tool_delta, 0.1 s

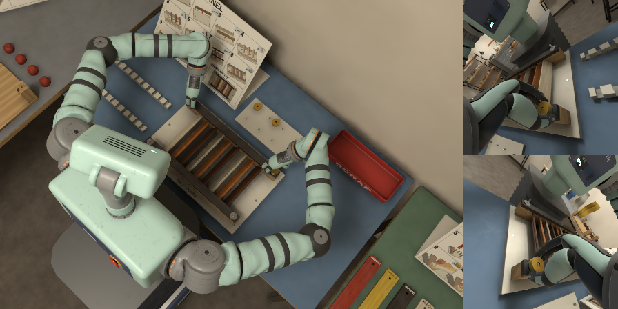R 210 1395 419, 0 100 -1, -99 0 -17, 23, tips 10 20 104, 20 56 105, 6 56 104. L -62 1396 664, 0 100 0, 8 0 100, 23, tips 16 -22 104, 21 -57 105, 6 -57 105. Base. Camera 2305, 5 95 32, 100 -5 0

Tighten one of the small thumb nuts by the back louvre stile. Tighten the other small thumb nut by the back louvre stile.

R500500501500499483504t502498500i500504500m500503500 L500500500500500484504t499502500i500497500m500497500 B500500500
